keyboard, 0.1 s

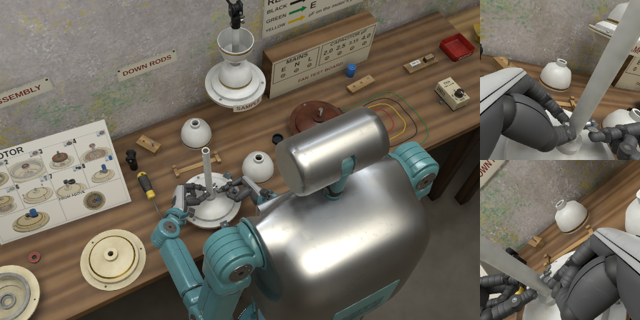R -44 1503 834, -97 22 -12, -7 24 97, 0, tips 21 44 80, 17 50 125, 6 44 75. L -95 1499 830, 75 48 44, 51 0 -86, 0, tips 15 -37 124, 16 -57 125, 7 -45 63. Base. Camera 2452, 1 84 53, 100 -1 0

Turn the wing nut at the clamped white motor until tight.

R> a4 r5 w7
